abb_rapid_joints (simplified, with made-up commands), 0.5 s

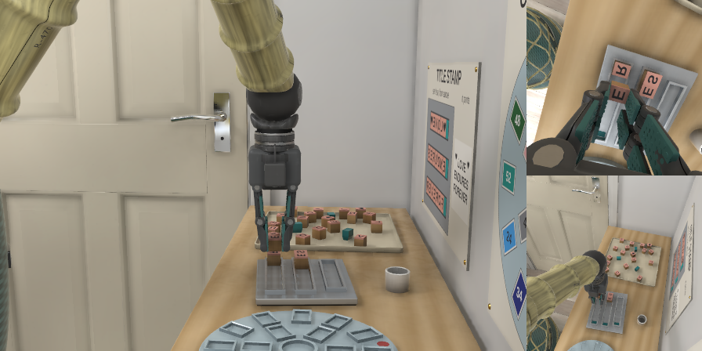R joints 154 31 28 124 -48 -54 -14, 590 -182 873, 1 1 -100, 89 -46 0, 21. Torso joints 419. Camera 148 -1005 1150, 45 87 -18, 89 -46 -1
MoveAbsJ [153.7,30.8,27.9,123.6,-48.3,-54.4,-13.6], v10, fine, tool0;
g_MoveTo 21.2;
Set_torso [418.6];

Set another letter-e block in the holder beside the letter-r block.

MoveAbsJ [152.2,29.2,27.0,124.1,-49.5,-52.4,-12.6], v50, fine, tool0;
g_MoveTo 17.7;
